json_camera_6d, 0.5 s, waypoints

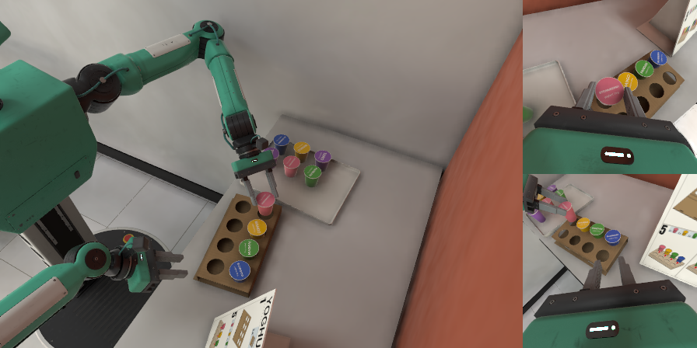R -189 213 903, 72 20 66, 35 71 -60, 32. L 9 65 1086, 32 95 7, -91 33 -26, 53. Base. Camera 982, -1 -64 -77
{"right": {"position": [-0.189, 0.213, 0.903], "rotation": [0.593, -0.670, -0.446, 0.353, 0.714, -0.605], "gripper": 0.032}, "left": {"position": [0.009, 0.065, 1.086], "rotation": [0.272, -0.023, -0.962, -0.908, 0.326, -0.264], "gripper": 0.053}, "base": [0.000, 0.000, 0.000]}

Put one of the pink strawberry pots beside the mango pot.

{"right": {"position": [-0.189, 0.213, 0.903], "rotation": [0.593, -0.670, -0.446, 0.353, 0.714, -0.605], "gripper": 0.032}, "left": {"position": [0.008, 0.090, 1.120], "rotation": [0.273, -0.023, -0.962, -0.908, 0.325, -0.265], "gripper": 0.063}, "base": [0.000, 0.000, 0.000]}
